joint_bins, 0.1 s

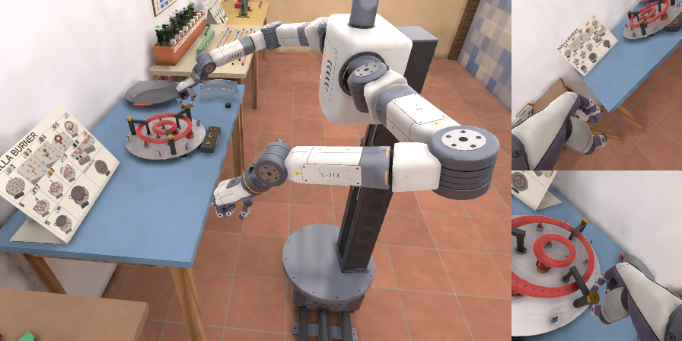R joints 66 56 -81 79 54 -47 44, 660 -388 114, 0 0 -100, 99 -14 0, 9, tips 9 29 124, 20 63 125, 6 45 69, -10 42 61, -22 41 55. L joints 65 101 -78 122 85 -40 4, 420 410 223, 0 -1 -100, -94 34 0, 25, tips 15 -27 124, 24 -67 126, 7 -67 126, -10 -40 66, -21 -40 60. Torso joints 767. Base. Camera 380 981 819, -2 -78 -63, -100 3 -1

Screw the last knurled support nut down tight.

128 128 128 128 128 128 128 0 128 128 128 127 128 128 128 128 128 128 128 128 128 128 128 128 128 128 128 128 128 128 66 128 128 128 128 128 128 128 128 128 128 128 128 128 128 128 128 128 128 128
